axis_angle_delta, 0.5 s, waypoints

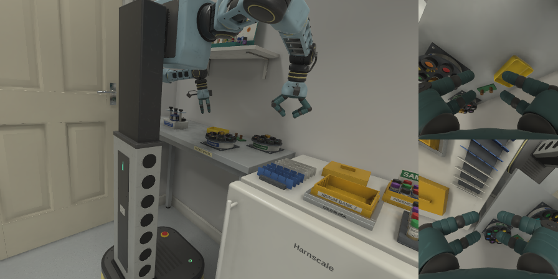R 270 -421 1048, 15 9 -98, -50 86 0, 24, tips 18 -20 109, 19 20 109, -19 20 109, -19 -20 109. L 333 80 981, 20 -17 -97, 67 74 1, 39, tips 19 27 111, 19 -28 112, -19 -27 112, -19 27 112. Base. Camera -475 -759 1130, 69 68 -25, 71 -69 11

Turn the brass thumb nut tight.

done
